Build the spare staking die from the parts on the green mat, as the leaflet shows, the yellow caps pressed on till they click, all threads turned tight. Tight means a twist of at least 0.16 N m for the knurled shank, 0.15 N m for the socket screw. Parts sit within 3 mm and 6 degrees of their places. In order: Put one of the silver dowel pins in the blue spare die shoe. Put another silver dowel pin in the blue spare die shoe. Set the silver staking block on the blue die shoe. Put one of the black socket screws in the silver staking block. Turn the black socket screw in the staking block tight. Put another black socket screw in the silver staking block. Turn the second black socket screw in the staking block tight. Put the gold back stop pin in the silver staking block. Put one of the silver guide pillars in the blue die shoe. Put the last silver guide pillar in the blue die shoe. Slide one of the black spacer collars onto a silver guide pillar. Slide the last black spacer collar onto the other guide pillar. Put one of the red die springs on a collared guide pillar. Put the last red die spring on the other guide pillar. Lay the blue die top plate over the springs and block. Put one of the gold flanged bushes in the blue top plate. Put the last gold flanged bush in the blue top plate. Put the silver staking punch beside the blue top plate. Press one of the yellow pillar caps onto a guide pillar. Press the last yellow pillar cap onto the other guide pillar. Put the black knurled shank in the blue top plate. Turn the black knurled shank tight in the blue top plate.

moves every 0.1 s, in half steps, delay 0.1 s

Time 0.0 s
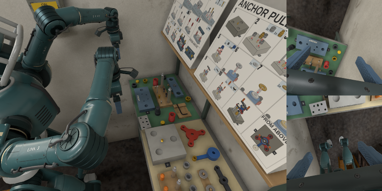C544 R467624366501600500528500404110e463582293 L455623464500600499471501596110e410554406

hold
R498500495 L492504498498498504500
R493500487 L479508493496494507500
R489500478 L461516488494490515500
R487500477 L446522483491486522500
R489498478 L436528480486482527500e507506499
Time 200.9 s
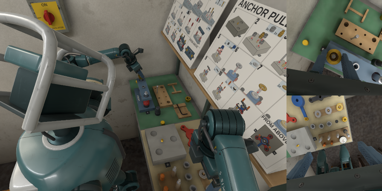C544 R536624296501600500515500401110e525582223 L490661461538591519545500410035e398617428

L501518502
L497518499
L496520497
L496520497
L496516497
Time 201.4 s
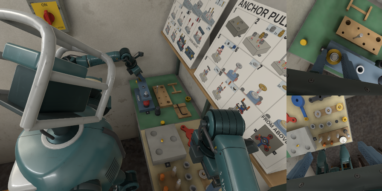C544 R536624296501600500515500401110e525582223 L491667461538590519545500411035e398618428

L499510498
L499506498499500503500
hold
hold
L500500500500500500500
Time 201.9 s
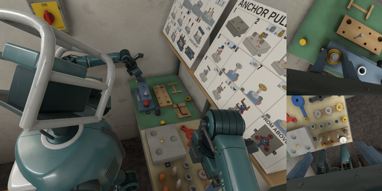C544 R536624296501600500515500401110e525582223 L490668461538590519545500411035e398617428

hold
hold
hold
L500500500500500500510
L500500500500500500508
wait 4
L500496500
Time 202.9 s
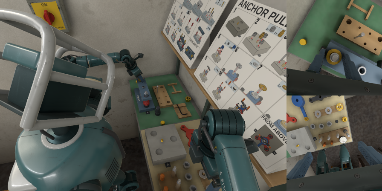C544 R536624296501600500515500401110e525582223 L490668461538590519545500411043e398617428

L499484498499502503500
L499468498
L499452498
L504450498
L512466496499500498500
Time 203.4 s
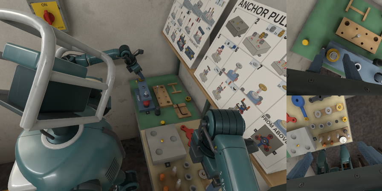C544 R536624296501600500515500401110e525582223 L490661461538591519544500410043e398617428

L532488492501502497504
L563514482503506496500e540496524
L587532472502510495500e560496531
L597538469502510495500e570494533
L595538470503508494500
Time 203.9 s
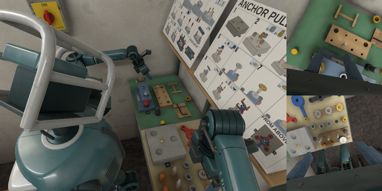C544 R536624296501600500515500401110e525582223 L502661457541590518540500408047e407616433

L595540470503508494500
L595538470502510492500
L597538469502510492500
L595538470502510495500
L595538470502510495500
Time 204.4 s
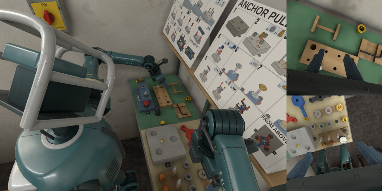C544 R536624296501600500515500401110e525582223 L531672448548586516532500405047e428612440

L595538470502510492500
L597538469502508492500e596500497
L592536469501508493500e595498490
L590532470501508493500
L578530476502508495500
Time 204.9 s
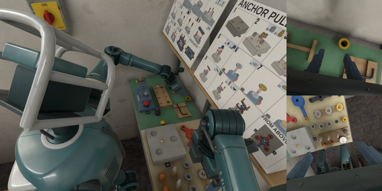C544 R536624296501600500515500401110e525582223 L556682440553584513523500403047e454612440

L559522482502506495500
L536514490
L513504495501502497500
hold
L500500500
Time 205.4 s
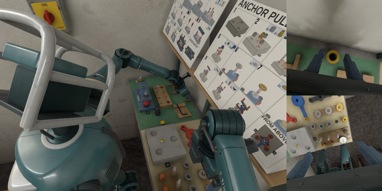C544 R536624296501600500515500401110e525582223 L567686437556582511519500402047e467614437

hold
L501504502
L501512502
L500522500
L500526500
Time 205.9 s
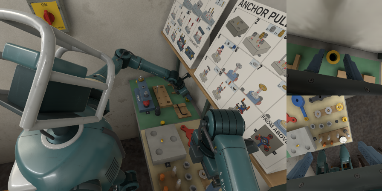C544 R536624296501600500515500401110e525582223 L567688437557582511519500402047e467614437

L500520500
L500510500
hold
hold
L500500500500500500476
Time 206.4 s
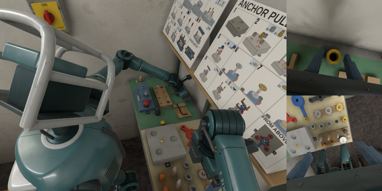C544 R536624296501600500515500401110e525582223 L567692437557582511519500402047e468616436

hold
hold
hold
L497494499
L493480499
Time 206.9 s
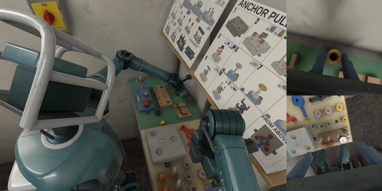C544 R536624296501600500515500401110e525582223 L567692437557582511519500402035e468616436

L478464498500504500500
L452454494500510500500
L426452489500514500500
L414450487500516500500
L411448486498518501500
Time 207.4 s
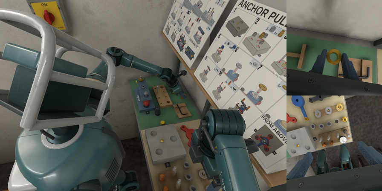C544 R536624296500600500515500401110e525582223 L555681435557582507512500401035e456613440

L411448486498520501500
L408448485498520501500
L408448485500518500500
L408448485500518500500
L408446485500518500500e400516474
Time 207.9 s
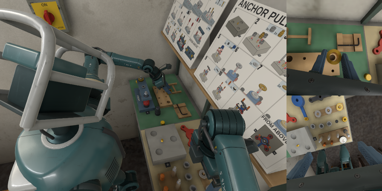C544 R536624296500600500515500401110e525582223 L531668431558582498496500400035e428612440

L408446486498520501500e404522470
L408448485498520501500e408524463
L408448485498518501500e419522459
L408446486500518500500e424524455
L410456485500518500500
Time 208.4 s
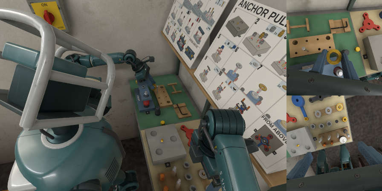C544 R536624296501600500515500401110e525582223 L507654427556582488479500402035e403617431

L416476488500518500500
L434500490498514501500
L463520495498508501500
L488528499
L500518500
